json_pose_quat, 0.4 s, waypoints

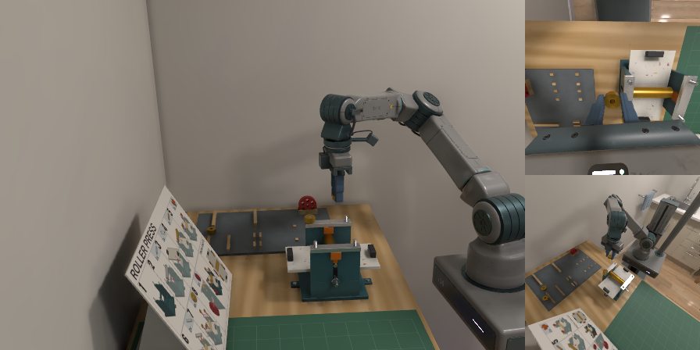R 444 -127 201, 0 0 -100, 2 100 0, 26. Base. Camera 790 1139 753, -11 -93 -35, -99 14 -4
{"arm": {"position": [0.444, -0.127, 0.201], "rotation": [0.001, -0.012, -1.000, -0.002], "gripper": 0.026}, "base": [0.000, 0.000, 0.000]}

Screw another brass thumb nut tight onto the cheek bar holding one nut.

{"arm": {"position": [0.441, -0.087, 0.191], "rotation": [0.003, 0.068, -0.998, -0.004], "gripper": 0.015}}
